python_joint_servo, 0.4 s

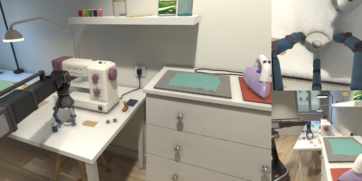R joints -59 105 126 0 -90 -60, 394 577 25, 0 0 -100, -49 87 0, 72, tips 0 -44 147, 38 22 147, -38 22 147. Torso joints 541. Camera 411 -395 579, 34 85 -40, 93 -38 -2
arm.servo_j([-1.032, 0.105, 0.126, 0.002, -1.568, -1.048])
arm.gripper.move(0.072)
arm.move_thumb(0.000, -0.044, 0.147)
arm.move_index(0.038, 0.022, 0.147)
arm.move_middle(-0.038, 0.022, 0.147)
torso.move(0.541)

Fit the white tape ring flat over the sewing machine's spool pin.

arm.gripper.move(0.067)
arm.move_thumb(0.000, -0.040, 0.146)
arm.move_index(0.035, 0.020, 0.147)
arm.move_middle(-0.035, 0.020, 0.147)
torso.move(0.534)
